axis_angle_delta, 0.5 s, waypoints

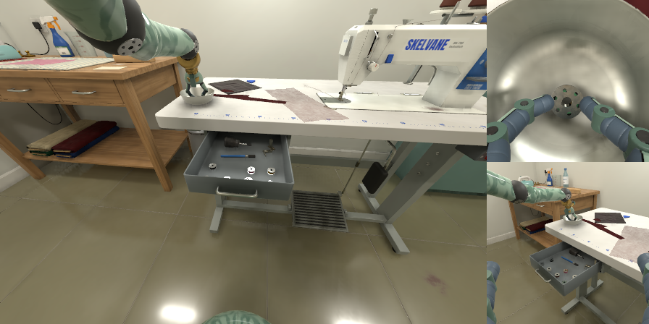R 367 -94 356, -7 99 -7, 100 8 4, 83, tips 0 -50 96, 0 49 97. L 335 644 126, 21 35 -91, 86 -52 0, 15, tips 0 13 96, 0 -13 96. Camera 89 68 308, 48 61 -62, 78 -62 0

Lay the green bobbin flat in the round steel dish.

right position: 0.0 0.0 0.0; rotation: 0.73 -0.69 0.06 0.1
left position: 0.0 0.0 0.0; rotation: 0.57 -0.47 -0.68 0.2; gripper: 3.8; thumb: 0.0 1.2 0.0; index: 0.0 -1.1 0.0
